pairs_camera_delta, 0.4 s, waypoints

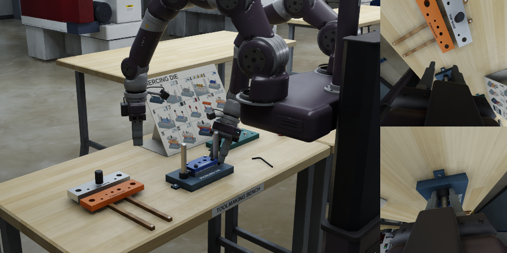R 92 110 1782, -32 95 -2, 71 23 -66, 29. L -160 37 1566, 0 94 33, -16 -33 93, 42. Base. Camera 736, 0 -94 -33

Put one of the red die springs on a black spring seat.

R: position x=+0 y=+2 z=+1 rotation rx=+0.4 ry=+0.0 rz=-0.8 grip=+13 | L: position x=+0 y=+0 z=+0 rotation rx=-0.2 ry=-0.3 rz=-0.2 | base forward=+0 left=+0 turn_left=+0.0
